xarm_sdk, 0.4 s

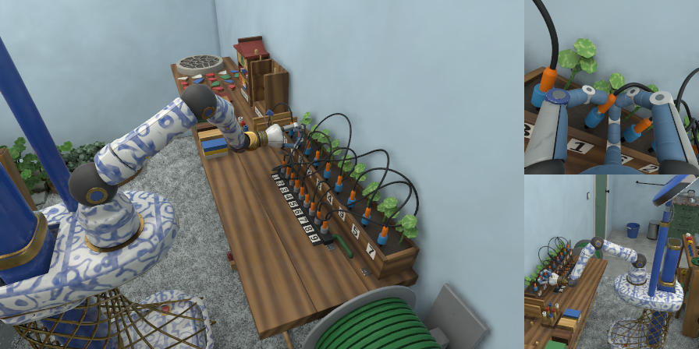R 746 230 144, 100 -1 -3, -1 -100 7, 6, tips 0 -14 131, 8 8 131, -4 8 130. Base. Camera 278 -726 750, 24 76 -61, 95 -32 -3
arm.set_servo_cartesian([746.1, 230.4, 144.0, 109.9, -85.8, 69.7])
arm.set_gripper_position(38)
arm.move_thumb(0.0, -13.9, 131.4)
arm.move_index(7.6, 8.1, 130.6)
arm.move_middle(-4.2, 7.6, 130.3)
base.move(0.0, 0.0, 0.0)

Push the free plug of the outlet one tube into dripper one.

arm.set_servo_cartesian([746.3, 230.6, 135.6, 107.4, -85.3, 72.2])
arm.set_gripper_position(105)
arm.move_thumb(0.0, 10.0, 112.0)
arm.move_index(-17.8, -9.9, 101.1)
arm.move_middle(18.2, -10.4, 100.9)
